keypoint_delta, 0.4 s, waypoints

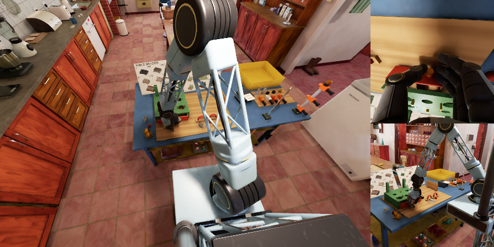R -96 798 555, 6 95 29, -98 11 -17, 21, tips 0 -24 176, 30 21 178, 0 21 178, -30 21 178. Base. Camera 860, 0 82 57, 100 0 0

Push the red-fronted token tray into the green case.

R496500526503499501494499500t500499500i500500500m500500500r500500501 B500500500
